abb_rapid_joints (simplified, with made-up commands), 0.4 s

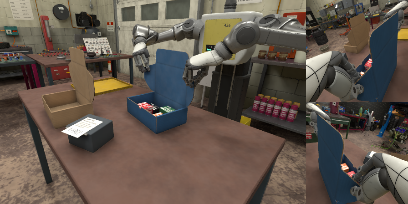R joints 41 65 -38 133 65 -59 48, 553 -152 196, -10 34 -94, 87 49 8, 0, tips 17 42 133, 28 56 136, 6 55 133, -11 52 131. L joints 52 67 -46 120 88 -52 22, 592 160 197, -17 -30 -94, -73 68 -8, 0, tips 17 -42 133, 24 -56 135, 6 -52 133, -11 -45 61. Torso joints 702. Base. Camera 1142 535 383, -63 -68 -38, -74 68 1
T_ROB_R: MoveAbsJ [40.7,64.8,-37.9,133.2,65.5,-58.8,48.4], v10, fine, tool0;
T_ROB_R: g_MoveTo 0.0;
T_ROB_R: Set_thumb [17.3,41.9,132.7];
T_ROB_R: Set_index [27.5,56.5,135.6];
T_ROB_R: Set_middle [5.8,54.5,133.0];
T_ROB_R: Set_ring [-11.2,52.4,131.4];
T_ROB_L: MoveAbsJ [52.2,66.8,-46.3,120.1,87.9,-51.9,22.3], v10, fine, tool0;
T_ROB_L: g_MoveTo 0.0;
T_ROB_L: Set_thumb [17.1,-41.5,133.1];
T_ROB_L: Set_index [24.3,-56.1,134.7];
T_ROB_L: Set_middle [6.5,-52.2,133.4];
T_ROB_L: Set_ring [-10.7,-44.8,61.4];
Set_torso [702.4];
Set_base [0.0,0.0,0.0];

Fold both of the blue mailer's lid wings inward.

T_ROB_R: MoveAbsJ [45.1,63.8,-38.3,124.3,86.4,-54.9,20.1], v100, fine, tool0;
T_ROB_R: g_MoveTo 0.5;
T_ROB_R: Set_thumb [19.3,72.0,117.6];
T_ROB_R: Set_index [19.8,34.2,124.1];
T_ROB_R: Set_middle [5.8,48.0,129.5];
T_ROB_R: Set_ring [-11.2,52.9,131.4];
T_ROB_L: MoveAbsJ [54.7,60.7,-43.5,108.5,106.0,-59.4,-5.7], v150, fine, tool0;
T_ROB_L: Set_thumb [19.2,-75.5,116.1];
T_ROB_L: Set_index [21.4,-40.5,127.9];
T_ROB_L: Set_middle [5.4,-37.6,124.3];
T_ROB_L: Set_ring [-10.7,-46.3,60.4];
Set_base [-0.1,0.1,0.0];
